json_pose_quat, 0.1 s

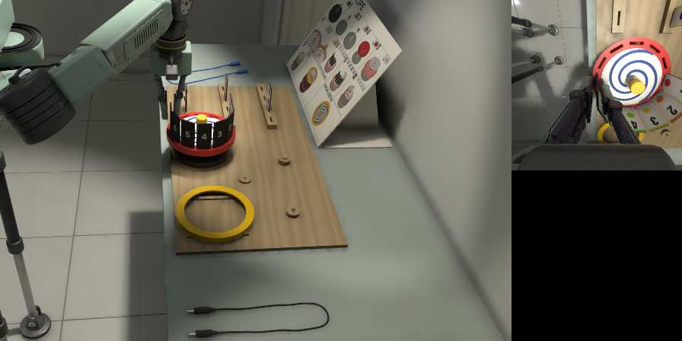R 547 -34 129, 0 0 -100, 100 -1 0, 13. Base. Camera 510 -1135 826, 17 77 -61, 99 -15 9
{"arm": {"position": [0.547, -0.034, 0.129], "rotation": [0.001, -0.709, -0.705, -0.001], "gripper": 0.013}, "base": [0.000, 0.000, 0.000]}

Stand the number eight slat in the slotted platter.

{"arm": {"position": [0.547, -0.034, 0.142], "rotation": [0.001, -0.709, -0.705, 0.000], "gripper": 0.022}}
